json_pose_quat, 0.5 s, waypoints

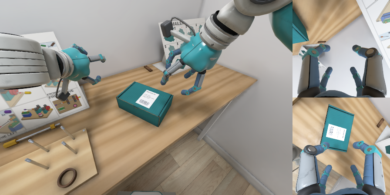R 425 -85 998, 33 29 -90, 51 -85 -9, 78, tips 0 -46 123, 46 0 123, 0 46 123, -46 0 123. L 496 197 1000, 89 -2 -46, -18 91 -37, 74, tips 0 44 123, 44 0 124, 0 -43 123, -44 0 123. Base. Head 1 43. Camera 159 1 1169, 73 1 -69, 1 -100 0
{"right": {"position": [0.425, -0.085, 0.998], "rotation": [0.102, -0.941, -0.251, -0.201], "gripper": 0.078, "thumb": [0.000, -0.046, 0.123], "index": [0.046, 0.000, 0.123], "middle": [0.000, 0.046, 0.123], "ring": [-0.046, 0.000, 0.123]}, "left": {"position": [0.496, 0.197, 1.000], "rotation": [0.507, -0.176, 0.836, -0.117], "gripper": 0.074, "thumb": [0.000, 0.044, 0.123], "index": [0.044, 0.000, 0.124], "middle": [0.000, -0.043, 0.123], "ring": [-0.044, 0.000, 0.123]}, "base": [0.000, 0.000, 0.000], "head": [0.014, 0.755]}

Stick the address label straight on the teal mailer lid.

{"done": true}
